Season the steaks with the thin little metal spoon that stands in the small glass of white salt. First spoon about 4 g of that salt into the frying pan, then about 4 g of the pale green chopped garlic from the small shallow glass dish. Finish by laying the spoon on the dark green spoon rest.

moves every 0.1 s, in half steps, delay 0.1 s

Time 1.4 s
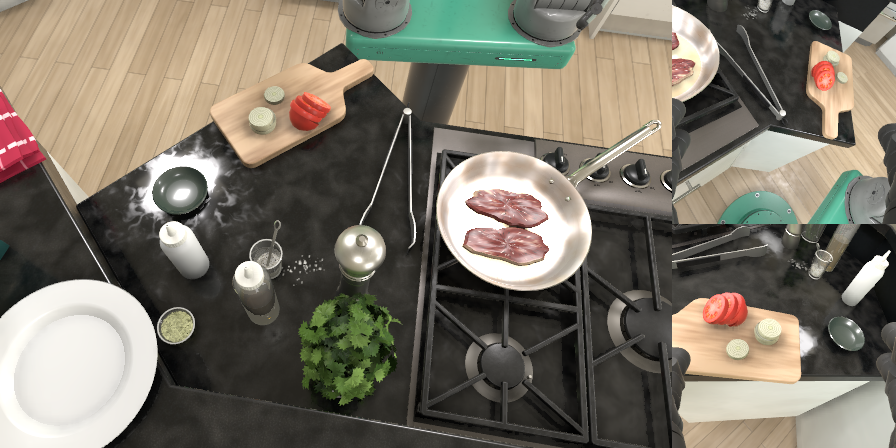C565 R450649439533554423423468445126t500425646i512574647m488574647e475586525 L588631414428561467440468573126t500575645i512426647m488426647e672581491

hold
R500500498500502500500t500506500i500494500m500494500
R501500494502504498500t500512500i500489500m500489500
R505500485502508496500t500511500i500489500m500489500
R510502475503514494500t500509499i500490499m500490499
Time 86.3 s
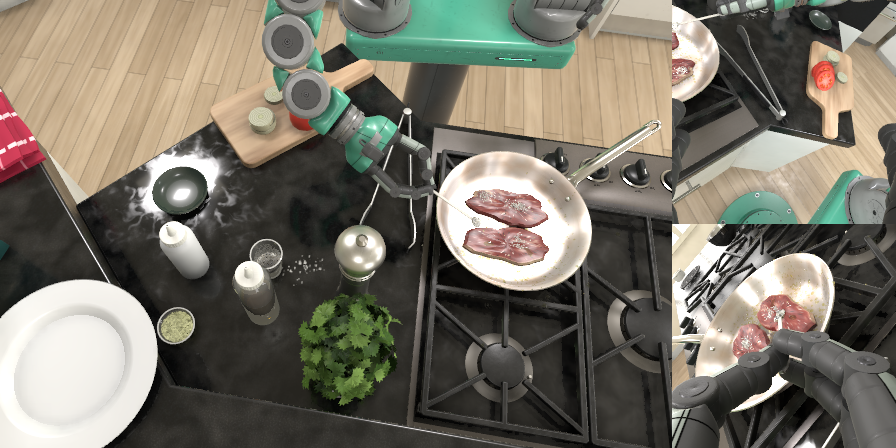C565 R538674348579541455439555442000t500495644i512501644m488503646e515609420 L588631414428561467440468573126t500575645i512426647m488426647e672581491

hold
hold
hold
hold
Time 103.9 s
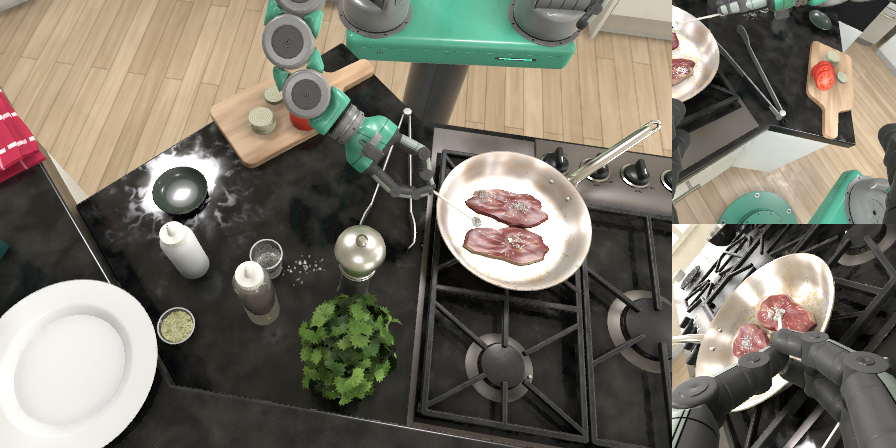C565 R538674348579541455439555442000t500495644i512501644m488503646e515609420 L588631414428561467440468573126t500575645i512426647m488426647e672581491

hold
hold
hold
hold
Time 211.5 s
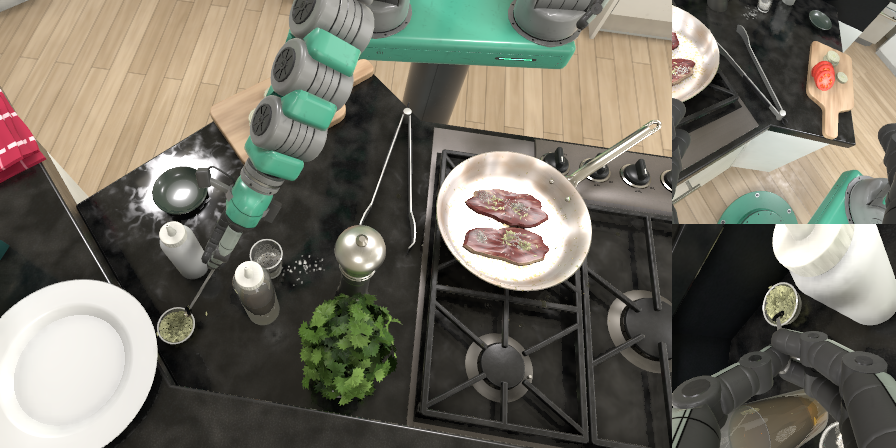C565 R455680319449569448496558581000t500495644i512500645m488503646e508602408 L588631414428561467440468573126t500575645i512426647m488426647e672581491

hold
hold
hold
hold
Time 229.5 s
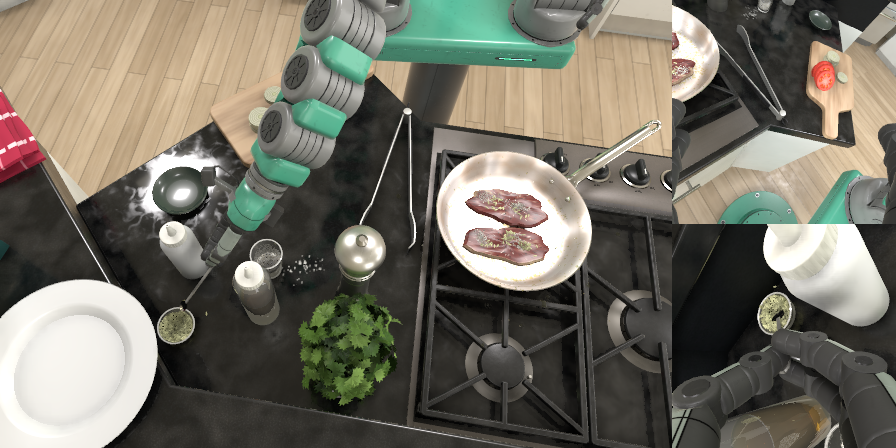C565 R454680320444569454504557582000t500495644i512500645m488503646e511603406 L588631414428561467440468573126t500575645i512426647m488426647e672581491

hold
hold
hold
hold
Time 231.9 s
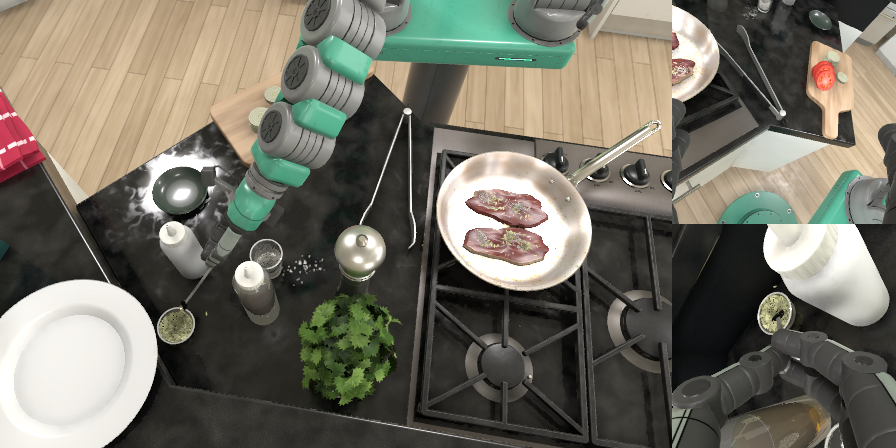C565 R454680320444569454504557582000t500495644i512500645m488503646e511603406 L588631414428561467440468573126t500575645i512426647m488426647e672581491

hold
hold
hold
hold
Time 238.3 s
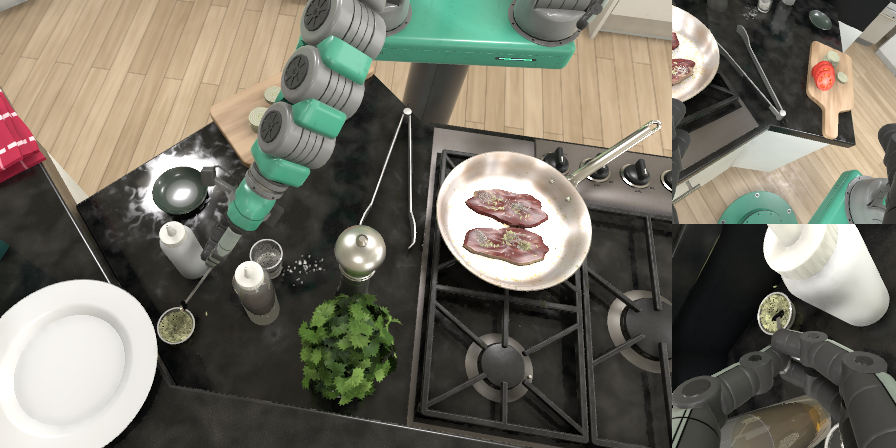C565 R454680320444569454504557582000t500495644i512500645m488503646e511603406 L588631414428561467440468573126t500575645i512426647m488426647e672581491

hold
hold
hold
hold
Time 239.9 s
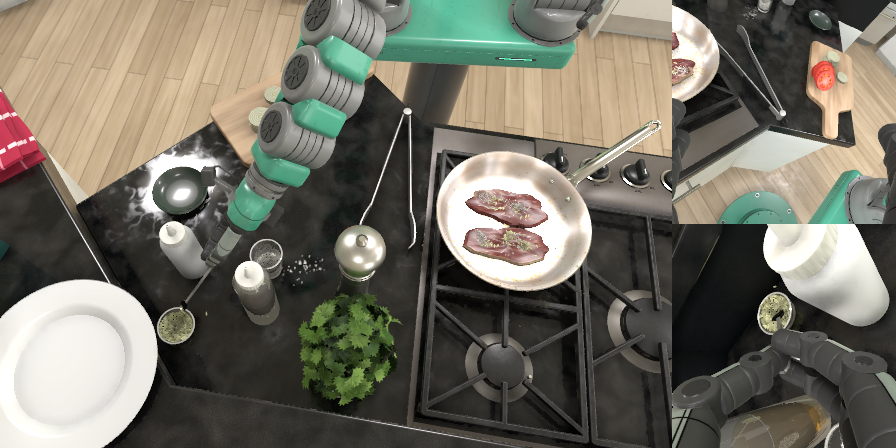C565 R454679320444569454504557582000t500495644i512500645m488503646e511603406 L588631414428561467440468573126t500575645i512426647m488426647e672581491

hold
hold
hold
R497496488503510488500
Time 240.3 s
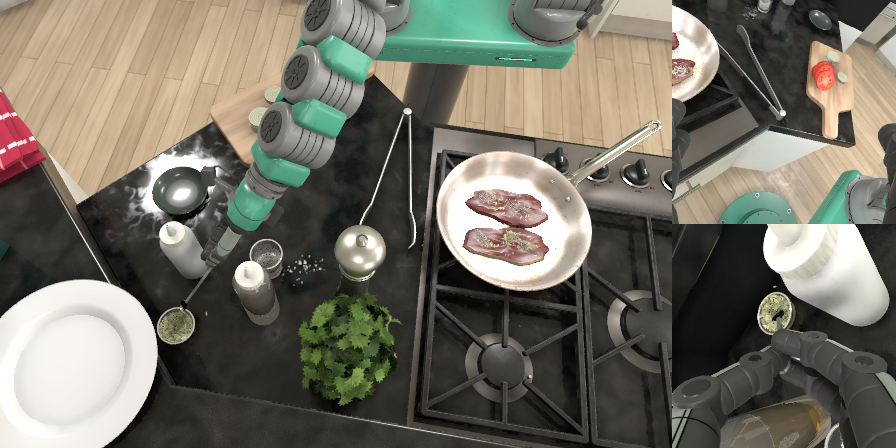C565 R454679320444570455505557582000t500495644i512500645m488503646e511603406 L588631414428561467440468573126t500575645i512426647m488426647e672581491

R494492477506518477500
R488496475512516475500
R484502477514510477500
R484512483513504485500
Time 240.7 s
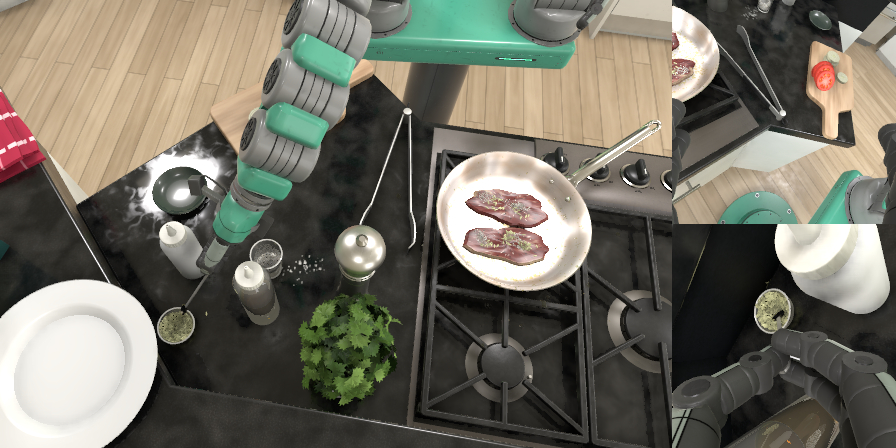C565 R452679315453581466522549584000t500495644i512500645m488503646e503607398 L588631414428560467440468573126t500575645i512426647m488426647e672581491

R487516489507500491500
R489520491
R489522495496500500500
R494520501491502507500
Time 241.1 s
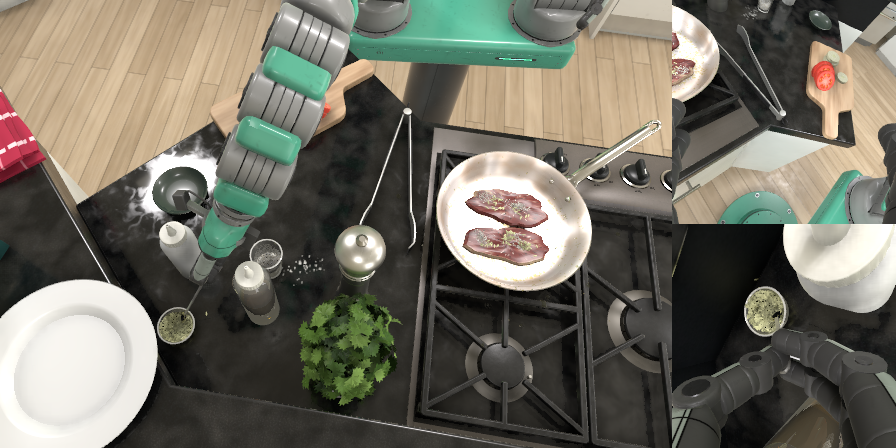C565 R449684313456583467524547585000t500495644i512500645m488503646e500611395 L588631414428561467440468573126t500575645i512426647m488426647e672581491

R500518504485502513500
R509518507482496522500
R509526509483490528500
R507526509491486531500
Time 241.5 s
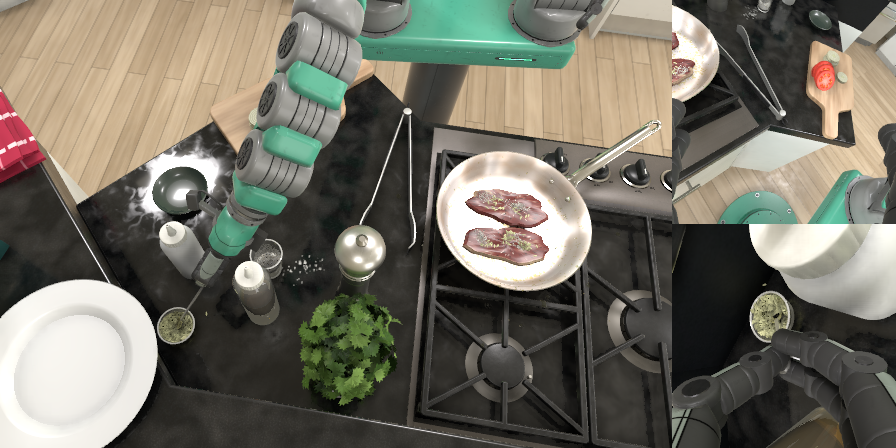C565 R450688315444570456512560580000t500495644i512500645m488503646e505610399 L588631414428561467440468573126t500575645i512426647m488426647e672581491

R505524508499482534500
R505522506503480534500
R502516504505482530500
R503510508502486524500
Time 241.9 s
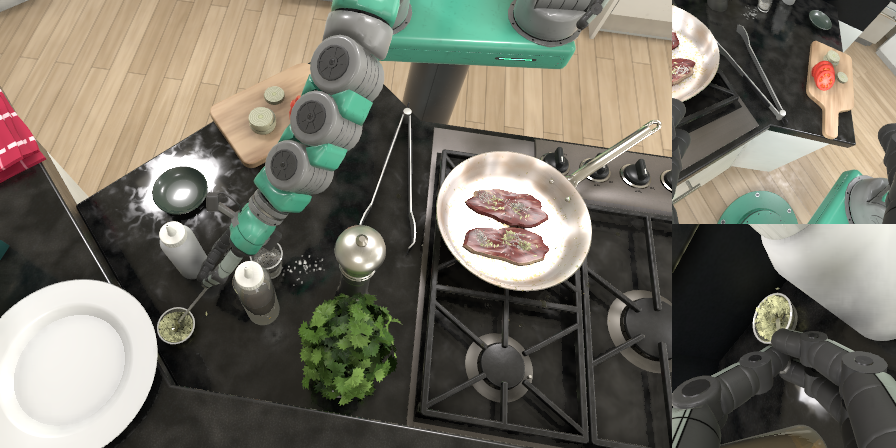C565 R451691315435558450489558581000t500495644i512500645m488503646e517616399 L588631414428561467439468573126t500575645i512426647m488426647e672581491

R505502506500490518500
R503492506497494512500
R505486506495496509500
R509480509495496507500
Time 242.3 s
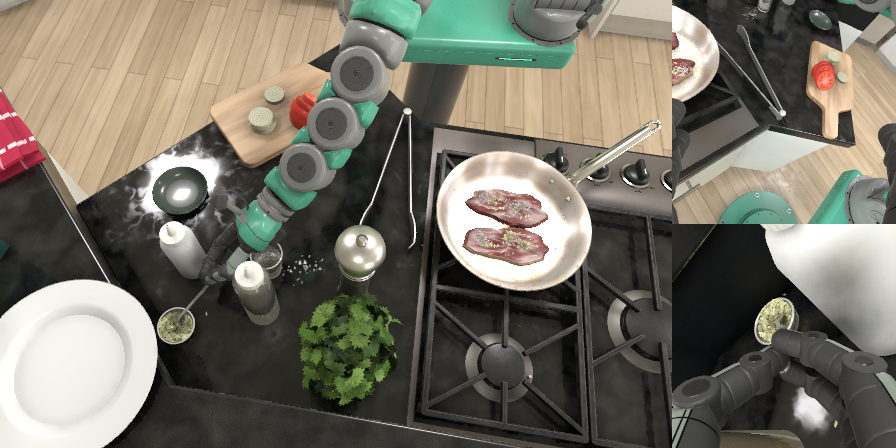C565 R452690317433550445478558579000t500495644i512500645m488503646e525621401 L588631414428561467440468573126t500575645i512426647m488426647e672581491

R513478513497492506500
R514478521499486510500
R517478528501480514500
R513476529501480510500
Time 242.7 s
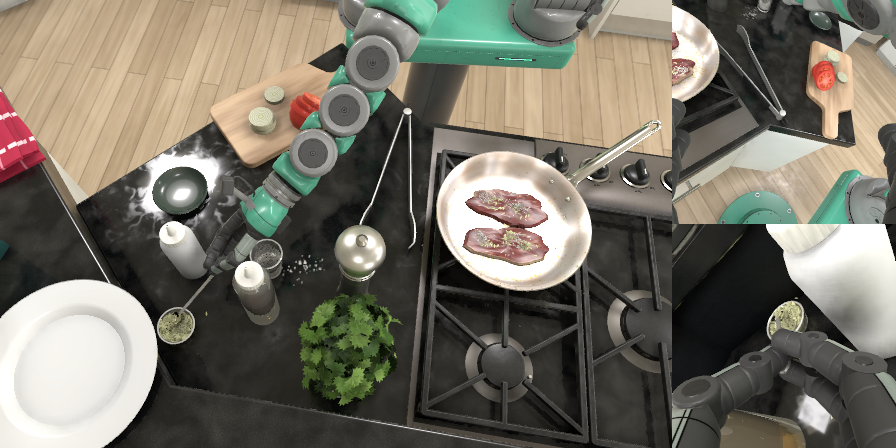C565 R455685321435544438466557575000t500495644i512500645m488503646e534623408 L588631414428561467440468573126t500575645i512426647m488426647e672581491

R509486529502482504500
R507490527502482502500e525524532
R507492525502482502500e512506525
R509478527500476504500e501482528
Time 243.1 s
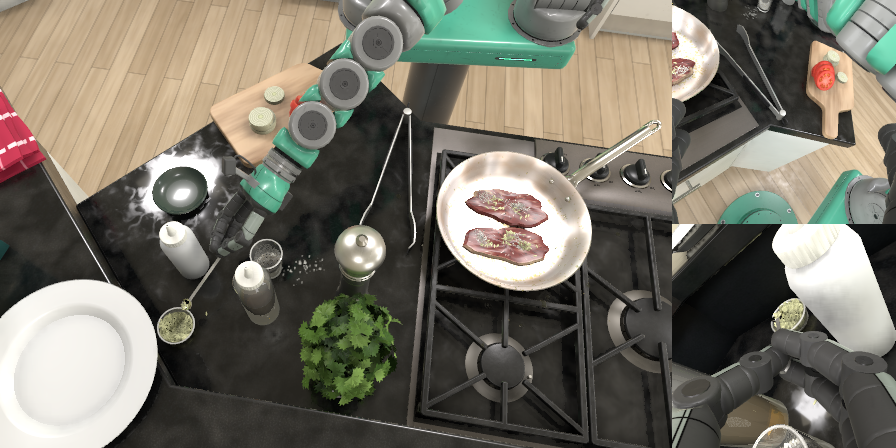C565 R457682327444542429453555569000t500495644i512500645m488503646e540628415 L588631414428561467440468573126t500575645i512426647m488426647e672581491

R508470543500464502500e485466536
R507466556500452502500e460450544
R512466561502444500500e428428547
R520470558504440498500e406424547
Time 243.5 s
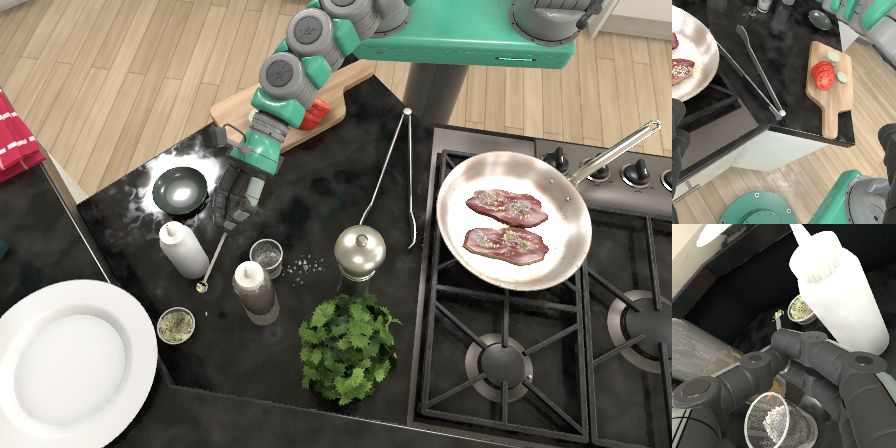C565 R459675337466541415434553552000t500495644i512500645m488503646e533618424 L588631414428560467440467573126t500575645i512426647m488426647e672581491

R529474551502438498500e398436544
R539476546500436498500
R554480541500436498500
R568488534500438498500e435488512
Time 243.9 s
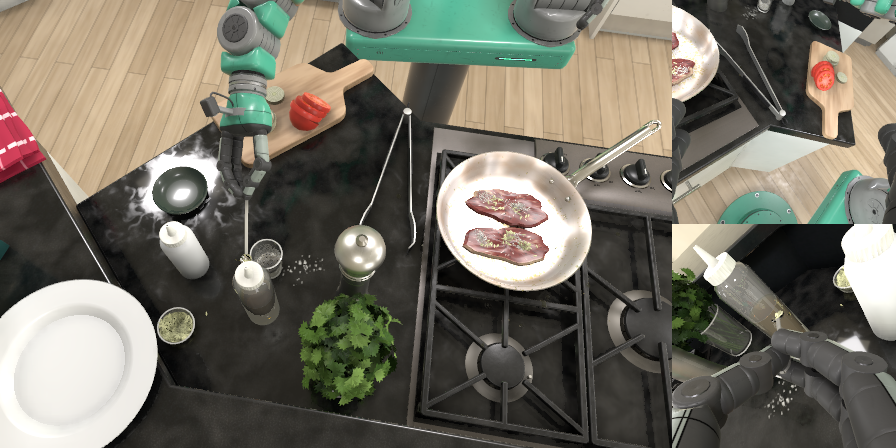C565 R471669347511542410416553514000t500495644i512500645m488503646e517610431 L588631414428560467440467573126t500575645i512426647m488426647e672581491

R581494528500440496500e444490507
R593496523498444496500
R602500518498446496500e475498494
R612502513498450496500e477486494
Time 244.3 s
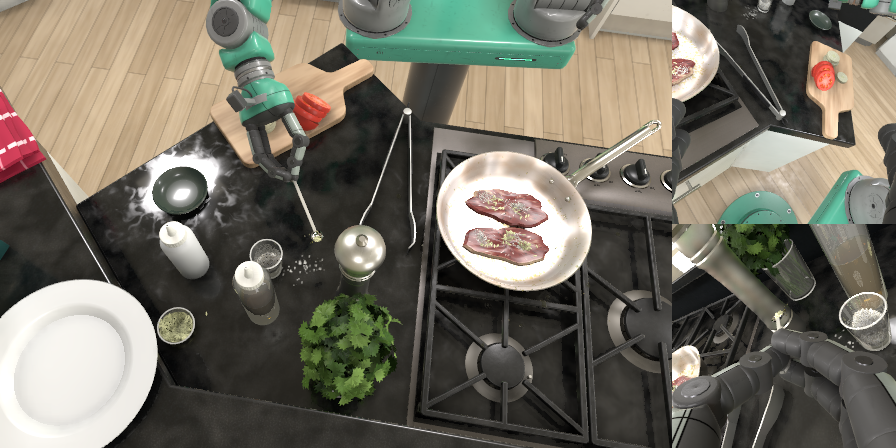C565 R492668352545539420418554481000t500495644i512500645m488503646e510608432 L588631414428561467440468573126t500575645i512426647m488426647e672581491

R616506511500454496500e476474498
R618508511500458496500e487478493
R615510509500462498500e497484490
R613514507502464500500
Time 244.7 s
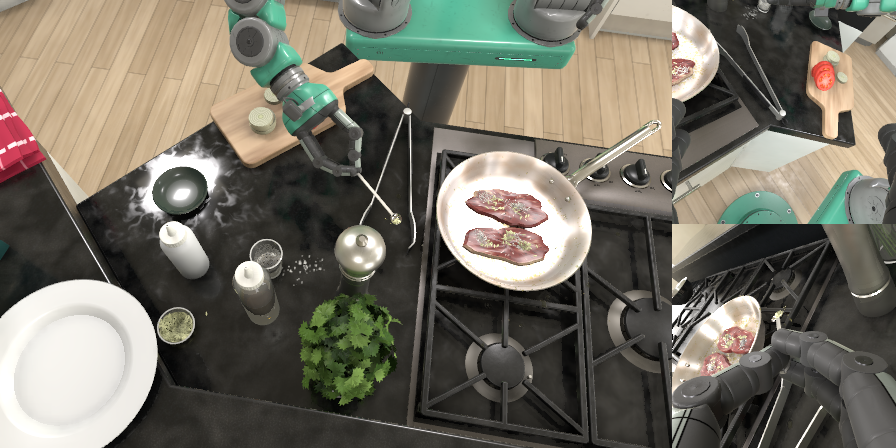C565 R518669354566537435428555457000t500495644i512500645m488503646e509604431 L588631414428561467440468573126t500575645i512426647m488426647e672581491

R607516506502468500500
R597518507502474500500e521500484
R585520506502480500500
R571516505502484500500
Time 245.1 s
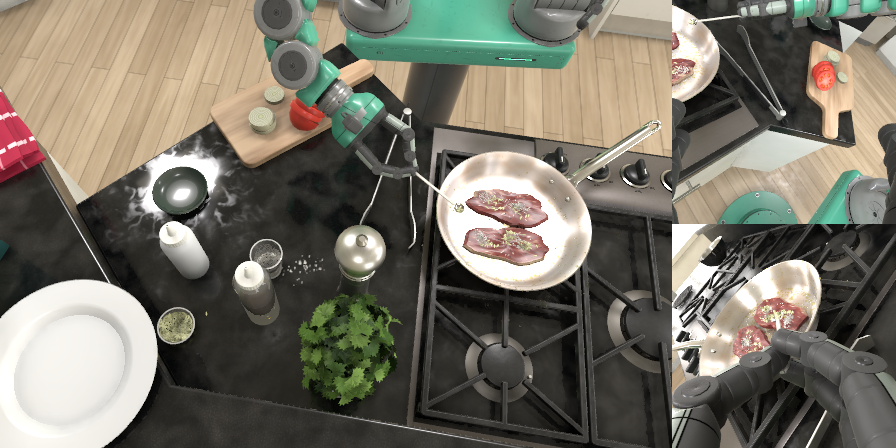C565 R536672356576538447436555447000t500495644i512500645m488503646e514604427 L588631414428561467439468573126t500575645i512426647m488426647e672581491

R557514505502486502500
R538510502500490502500
R518506500
hold
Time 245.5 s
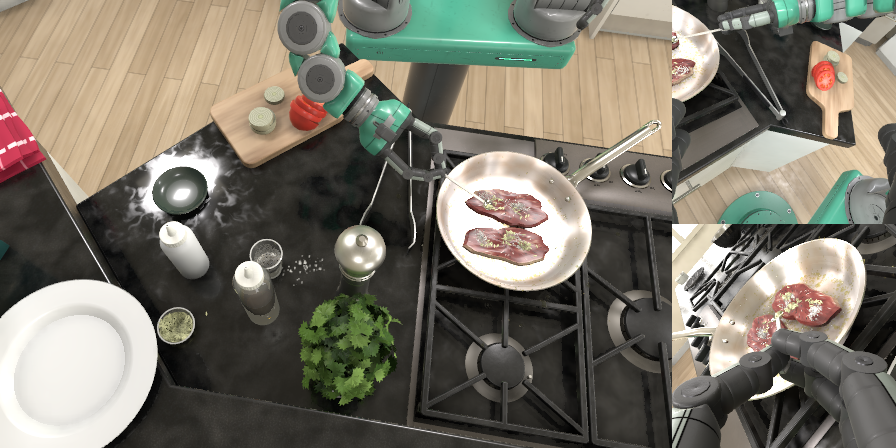C565 R545675356579539453439555443000t500495644i512500645m488503646e519605425 L588631414428561467440468573126t500575645i512426647m488426647e672581491

hold
hold
hold
hold
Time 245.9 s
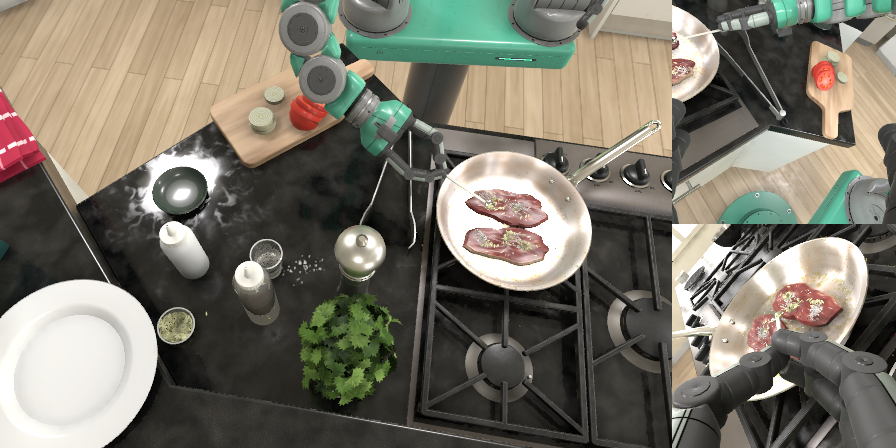C565 R545675356579539453439555443000t500495644i512500645m488503646e519605425 L588631414428561467440468573126t500575645i512426647m488426647e672581491

hold
hold
hold
hold
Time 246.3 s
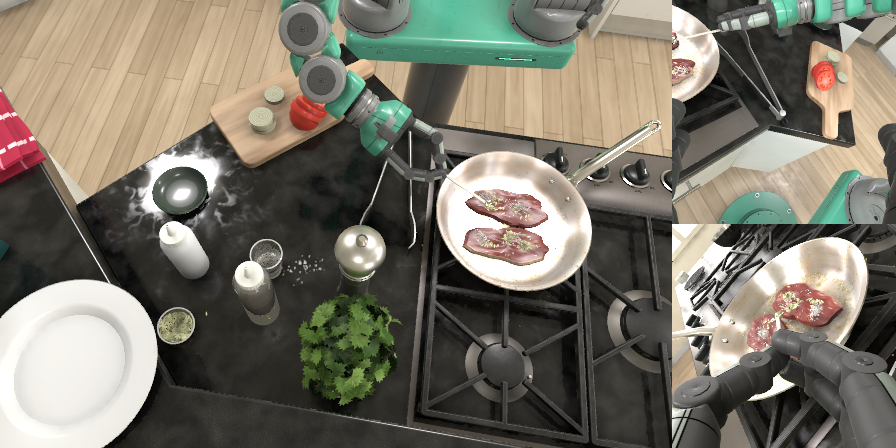C565 R545675356579539453439555443000t500495644i512500645m488503646e519605425 L588631414428561467440468573126t500575645i512426647m488426647e672581491

hold
hold
hold
hold
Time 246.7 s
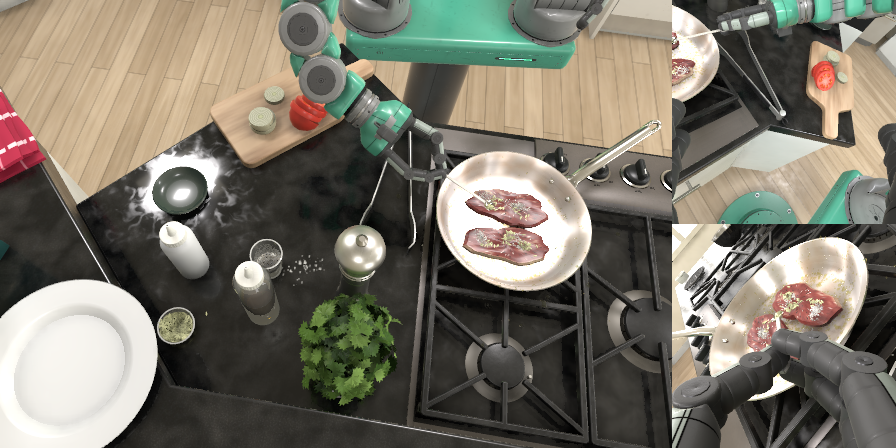C565 R545675356579539453439555443000t500495644i512500645m488503646e519605425 L588631414428561467440468573126t500575645i512426647m488426647e672581491

hold
hold
hold
hold
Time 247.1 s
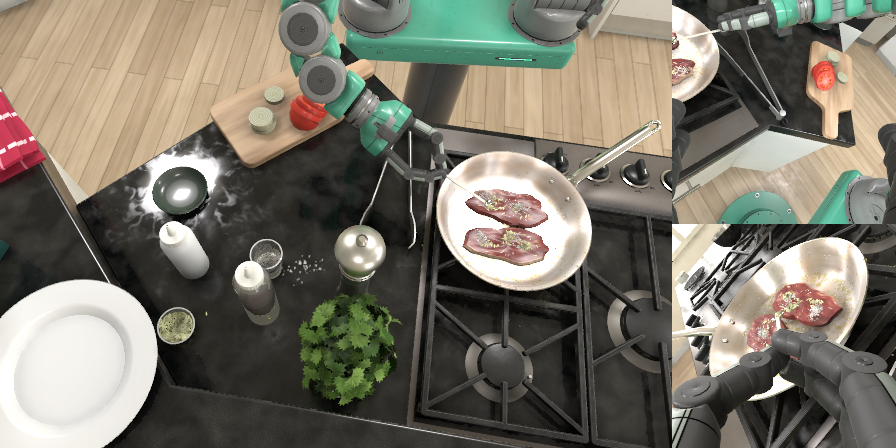C565 R545675356579539453439555443000t500495644i512500645m488503646e519605425 L588631414428561467440468573126t500575645i512426647m488426647e672581491

hold
hold
hold
hold
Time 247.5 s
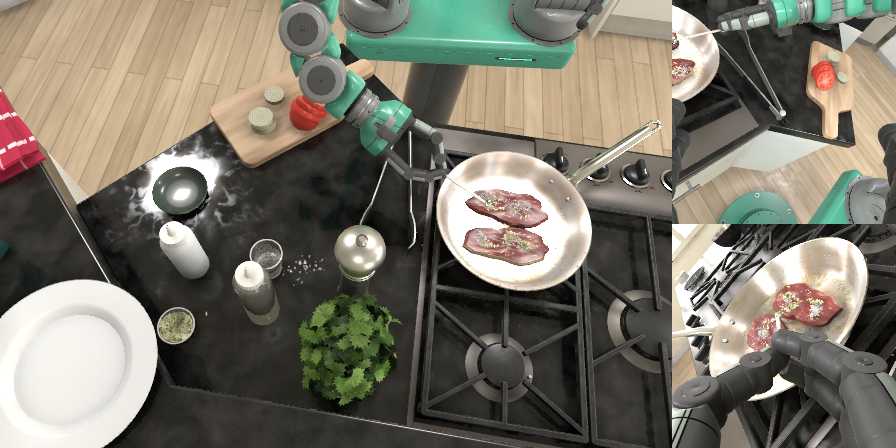C565 R545675356579539453439555443000t500495644i512500645m488503646e519605425 L588631414428561467440468573126t500575645i512426647m488426647e672581491

hold
hold
hold
hold
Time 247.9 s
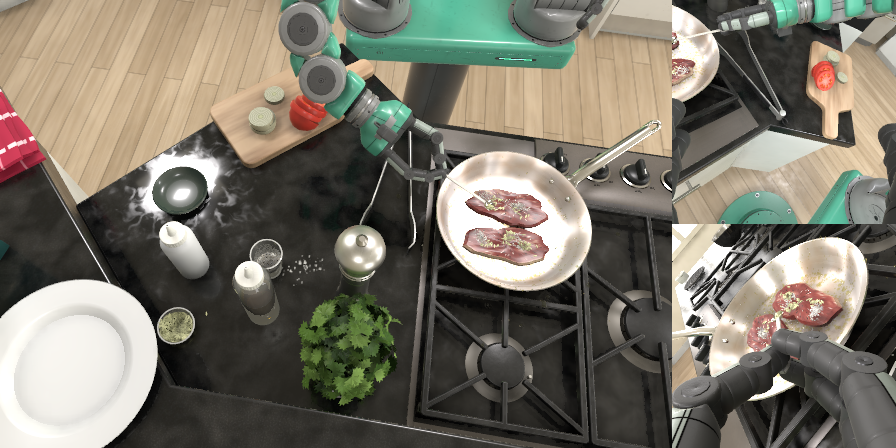C565 R545675356579539453439555443000t500495644i512500645m488503646e519605425 L588631414428561467440468573126t500575645i512426647m488426647e672581491

hold
hold
hold
hold
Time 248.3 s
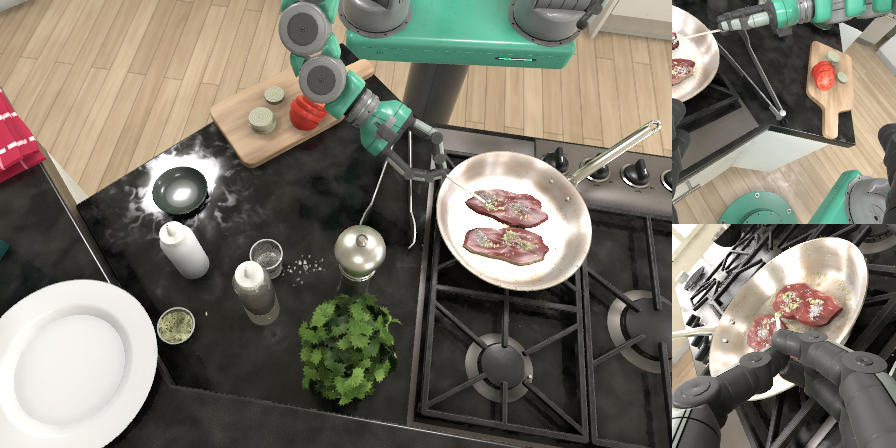C565 R545675356579539453439555443000t500495644i512500645m488503646e519605425 L588631414428561467440468573126t500575645i512426647m488426647e672581491

hold
hold
hold
hold
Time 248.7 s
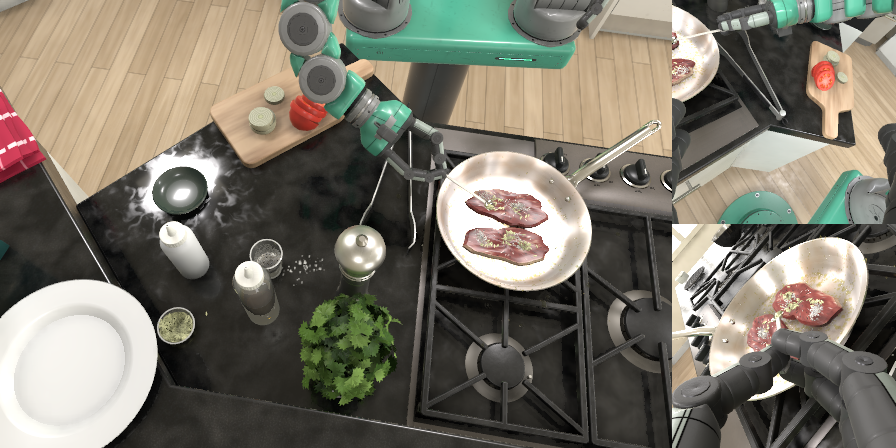C565 R545675356579539453439555443000t500495644i512500645m488503646e519605425 L588631414428561467440468573126t500575645i512426647m488426647e672581491

hold
hold
hold
hold
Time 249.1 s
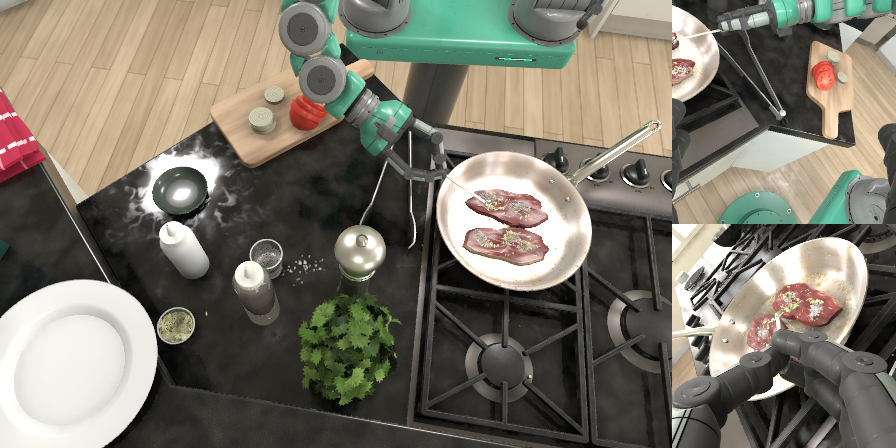C565 R545675356579539453439555443000t500495644i512500645m488503646e519605425 L588631414428561467440468573126t500575645i512426647m488426647e672581491

hold
hold
hold
hold
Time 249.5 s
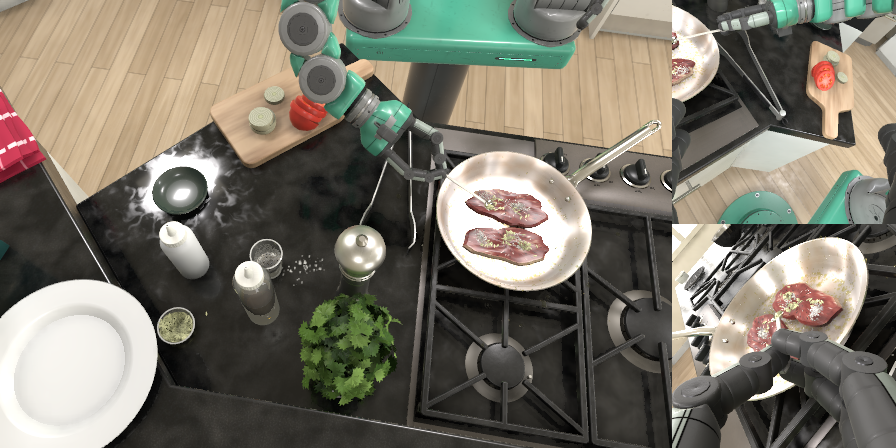C565 R545675356579539453439555443000t500495644i512500645m488503646e519605425 L588631414428561467440468573126t500575645i512426647m488426647e672581491

hold
hold
hold
hold
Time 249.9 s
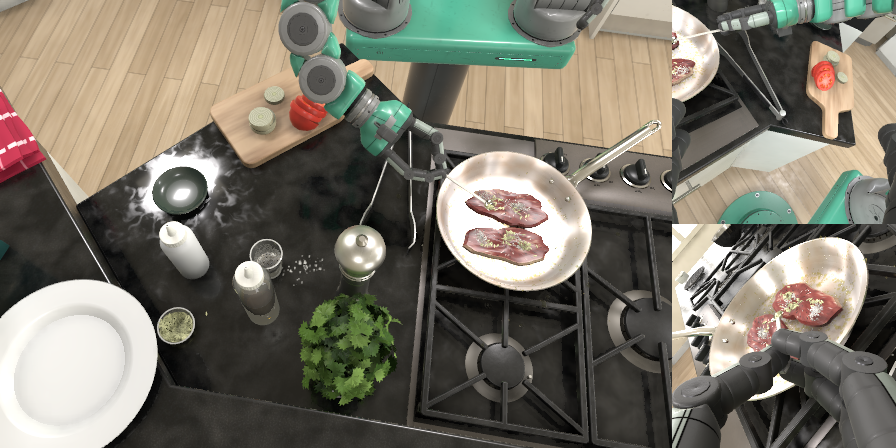C565 R545675356579539453439555443000t500495644i512500645m488503646e519605425 L588631414428561467440468573126t500575645i512426647m488426647e672581491

hold
hold
hold
hold
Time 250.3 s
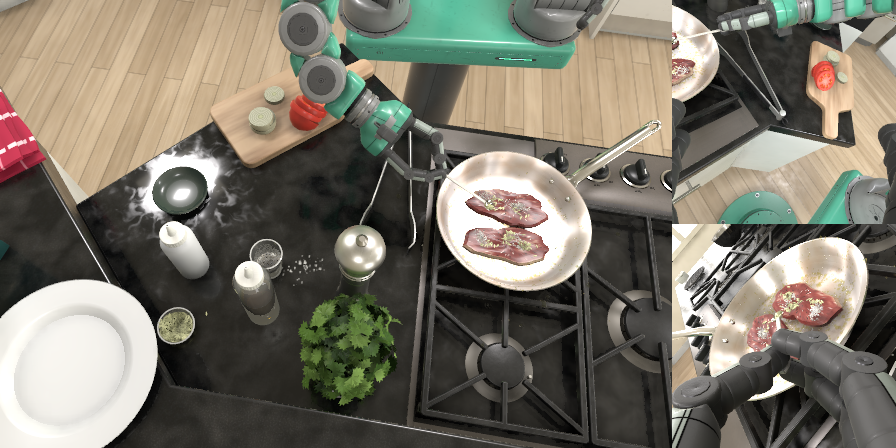C565 R545675356579539453439555443000t500495644i512500645m488503646e519605425 L588631414428561467440468573126t500575645i512426647m488426647e672581491

hold
hold
hold
hold
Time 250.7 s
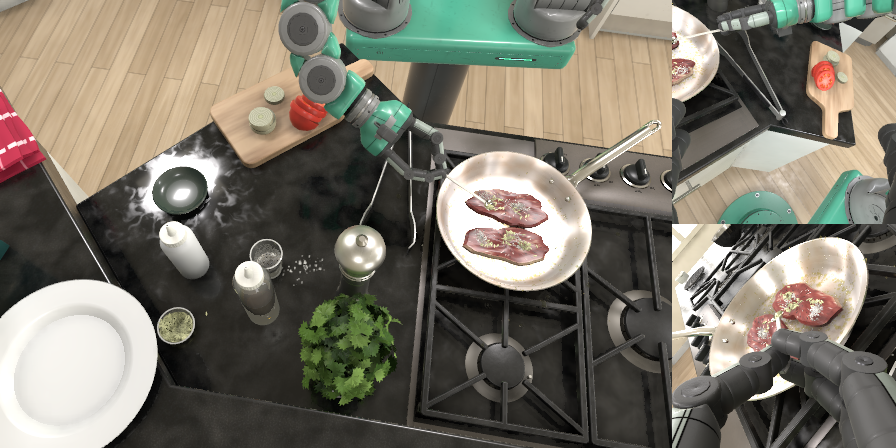C565 R545675356579539453439555443000t500495644i512500645m488503646e519605425 L588631414428561467440468573126t500575645i512426647m488426647e672581491

hold
hold
hold
hold
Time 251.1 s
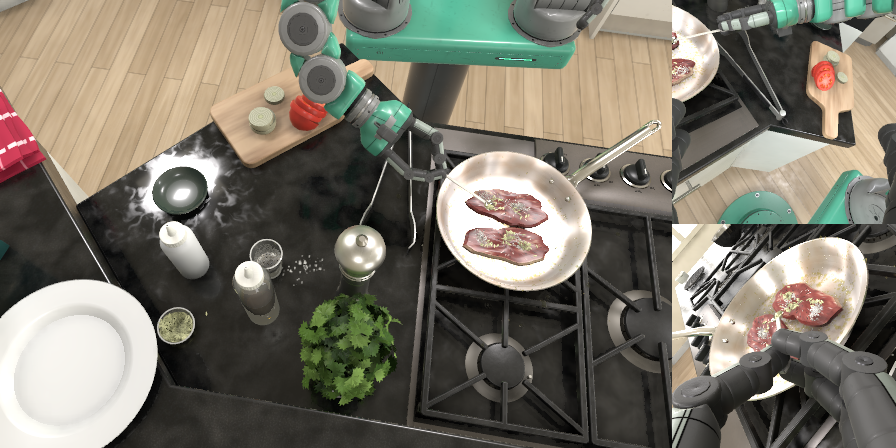C565 R545675356579539453439555443000t500495644i512500645m488503646e519605425 L588631414428561467440468573126t500575645i512426647m488426647e672581491

R500502500483488512500
R498504498464476526500
R498504498449468533500e495502492
R500502500437464536500
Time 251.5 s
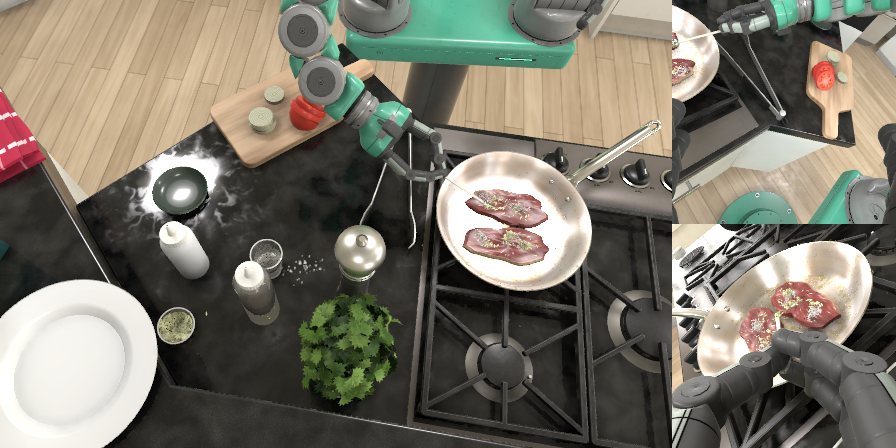C565 R544676356580541456444523420000t500495644i512500645m488503646e519606424 L588631414428561467440468573126t500575645i512426647m488426647e672581491

R502500504427460539500e496500498
R503498506420456542500e494496501
R501498508416454544500e502504500
R501500508414452545500e508508497
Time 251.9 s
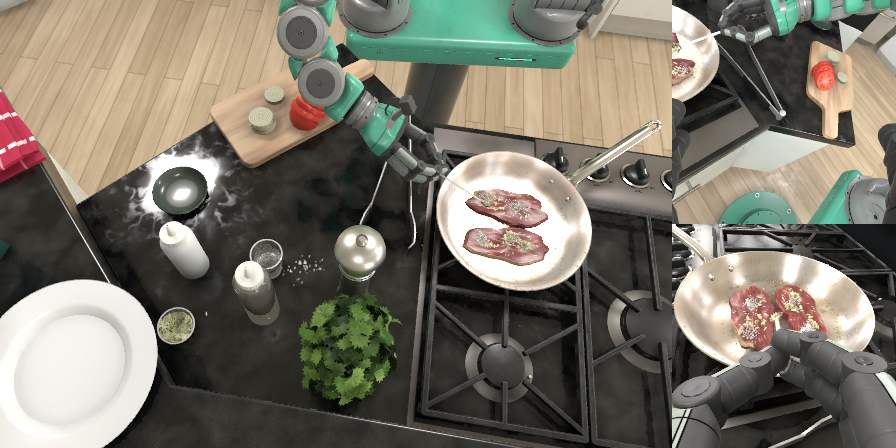C565 R545675358581541458476458413000t500495644i512500645m488503646e519606424 L588631414428561467440468573126t500575645i512426647m488426647e672581491

R501502508416452542500e482492500
R501502510418454540500e472488501
R499504510423456538500e486496499
R499506510433462533500e484496500
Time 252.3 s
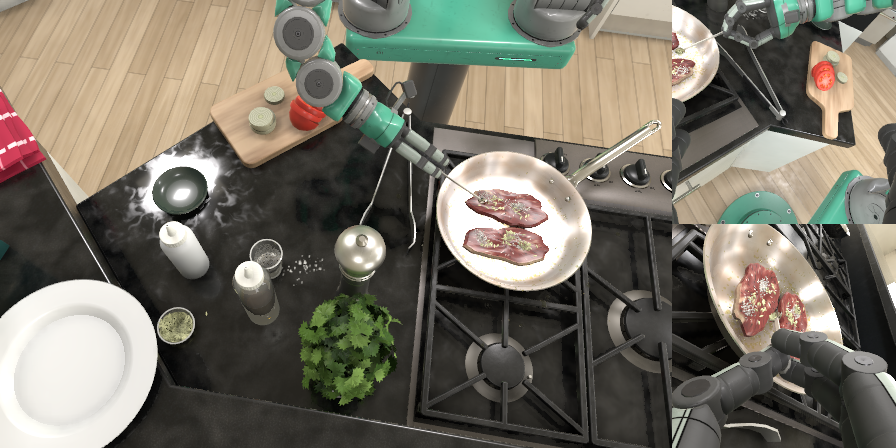C565 R545676360583541461519415450000t500495644i512500645m488503646e516605424 L588631414428561467440468573126t500575645i512426647m488426647e672581491

R499504506446468525500e484494500
R499502506458476520500
R496500504471484513500
R490496503482492506500
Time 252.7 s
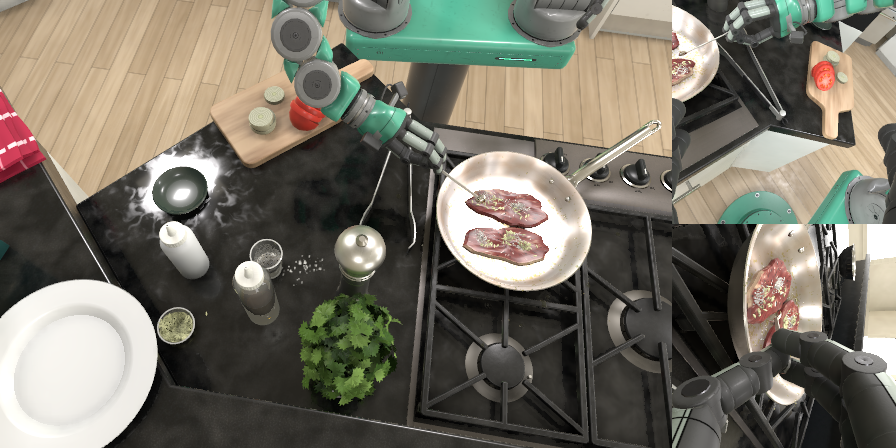C565 R544676361584541463535409480000t500495644i512500645m488503646e514604424 L588631414428561467440468573126t500575645i512426647m488426647e672581491

R480490500494500501500
R468482497502506496500
R455476496509514491500
R445474495517522488500
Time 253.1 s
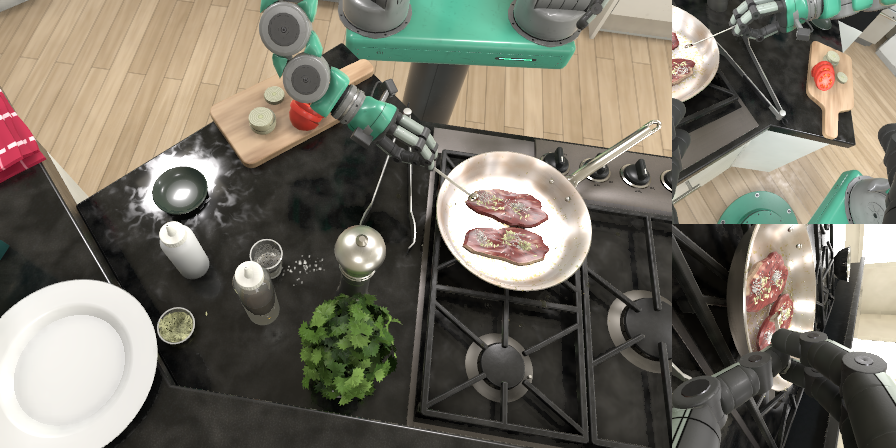C565 R536672360582539458530408475000t500495644i512500645m488503646e508603426 L588631414428560467440467573126t500575645i512426647m488426647e672581491

R437474494525528484500
R431474493528532479500e460486522
R425476493534536477500e462486526
R419478492538542474500e461484528
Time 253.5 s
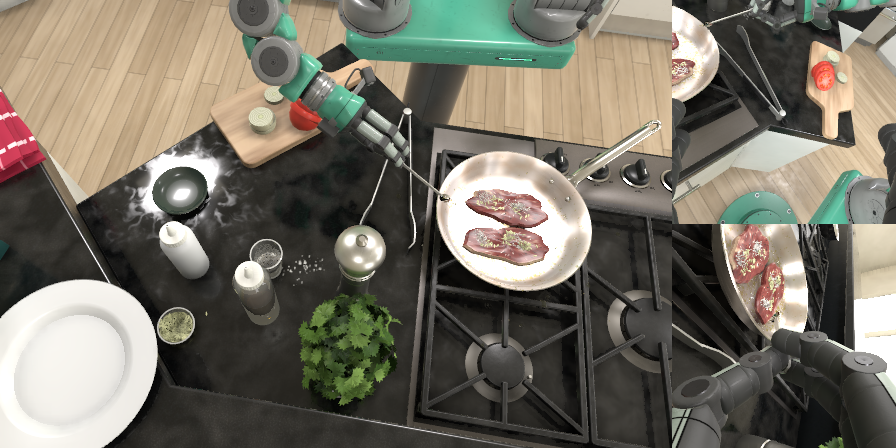C565 R523667359577537449511412453000t500495644i512500645m488503646e500599431 L588631414428560467440467573126t500575645i512426647m488426647e672581491

R415482490541548470500e459484532
R412486488541550466500e463486532
R408490489542554462500e467488531
R408494489544558458500
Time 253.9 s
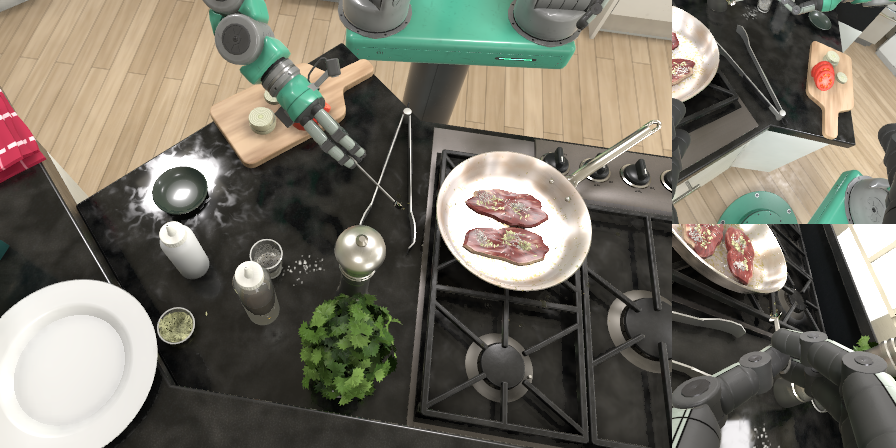C565 R501664356563538432463438431000t500495644i512500645m488503646e491597437 L588631414428560467440467573126t500575645i512426647m488426647e672581491

R408496487544562456500
R412498484542564452500
R414500482537568448500e490490525
R418504482535570446500e500492520
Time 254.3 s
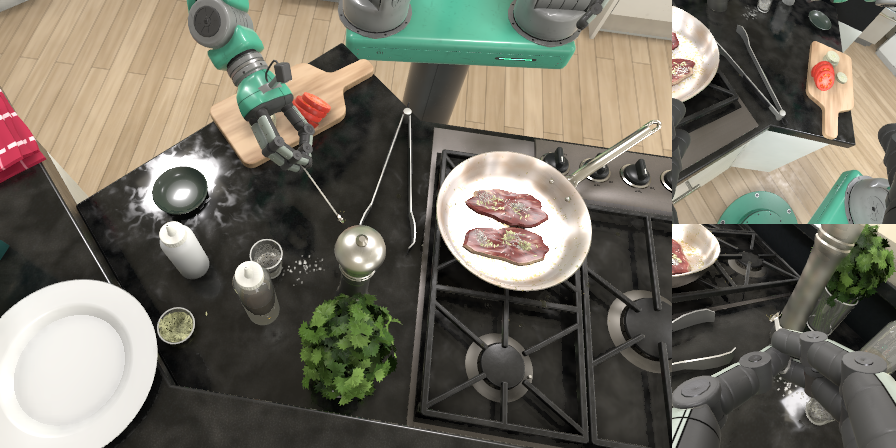C565 R482664352542540419417480447000t500495644i512500645m488503646e485595443 L588631414428560467440467573126t500575645i512426647m488426647e672581491

R426504481531570445500e502490520
R432506479525572445500e504492518
R438510478521574446500e508494515
R447512475517574446500e511494511
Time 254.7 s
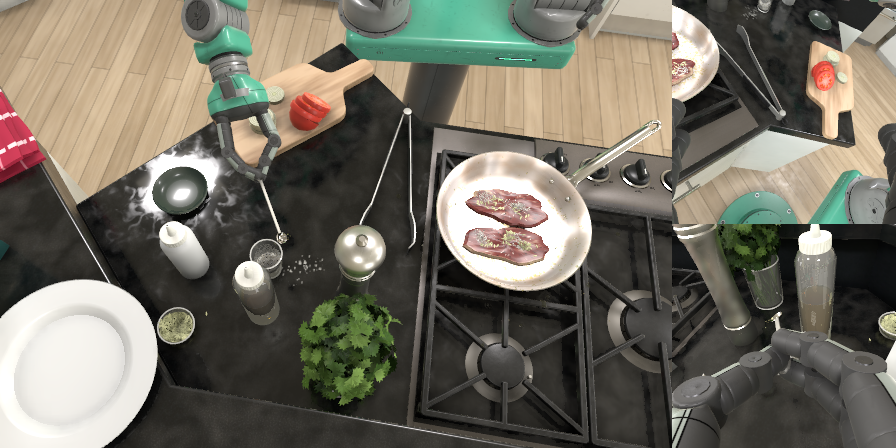C565 R468666348518543412403520489000t500495644i512500645m488503646e485593447 L588631414428560467440467573126t500575645i512426647m488426647e672581491

R459514470511574449500e513498505
R470518465509574453500e529500485
R480520462508574457500e560500458
R490518455506572459500e588500433
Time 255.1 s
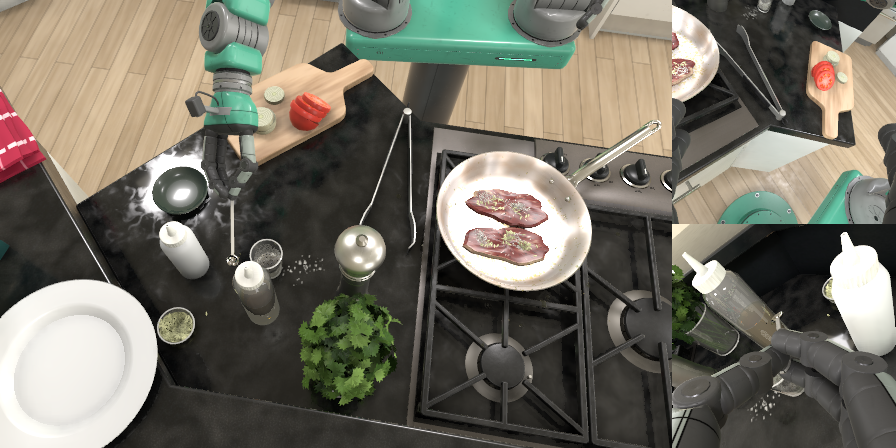C565 R459670341488548413424552539000t500495644i512500645m488503646e489594444 L588631414428561467440468573126t500575645i512426647m488426647e672581491

R495520450507568465500e606504415
R501520448507564469500e608512409
R505518445508558475500
R505518443508554479500
